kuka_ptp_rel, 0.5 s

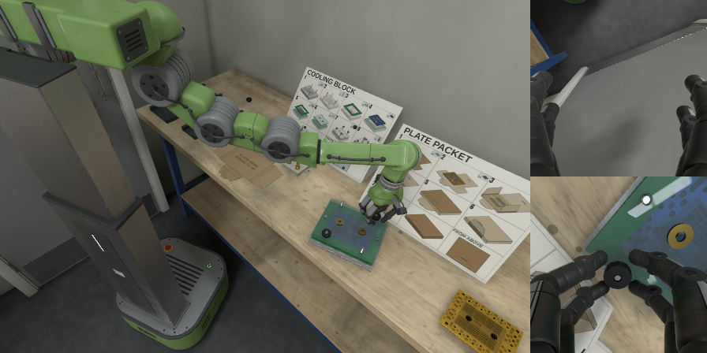R joints 76 46 21 29 141 117 -63, 224 -776 69, 0 1 -100, -61 79 0, 20, tips 18 -18 146, 18 18 146, -18 18 146, -18 -18 146. L joints 80 0 -10 126 68 -157 -57, 133 488 -8, 0 0 -100, -70 71 0, 126, tips 18 74 147, 18 -74 147, -18 -74 147, -18 74 147. Torso joints 745. Base. Camera -447 -696 832, 64 28 -71, 41 -91 0

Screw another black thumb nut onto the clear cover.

R: PTP_REL {A1 -0.08, A2 -0.66, A3 5.79, A4 -7.93, A5 2.02, A6 -4.15, A7 -61.40}
R: GRIP(20.2)
